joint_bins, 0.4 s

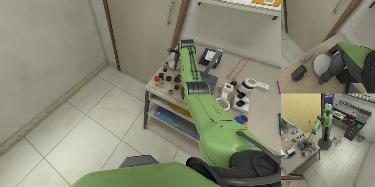R joints 55 14 45 -65 13, 739 -327 37, 0 0 -100, 93 -37 0, 96, tips 15 -10 124, 24 102 125, 6 104 126, -10 41 66. Torso joints 670. Base. Camera 122 -8 574, 57 -6 -82, -11 -99 0

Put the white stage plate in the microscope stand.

127 128 122 136 128 255 128 128 128 128 128 128 128 128 128 128 128 128 128 128 128 128
